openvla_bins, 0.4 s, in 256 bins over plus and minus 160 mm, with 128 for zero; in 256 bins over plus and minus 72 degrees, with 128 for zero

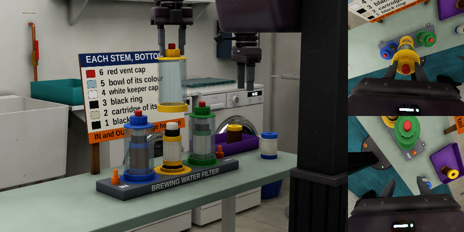R 220 -93 1618, 1 99 16, -27 -15 95, 58. L -6 -183 1483, 1 99 16, 94 -6 33, 46. Base. Camera 1218, 0 -99 -16

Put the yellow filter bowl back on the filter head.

128 128 128 128 128 128 135 129 143 139 128 127 128 83 128 128 128
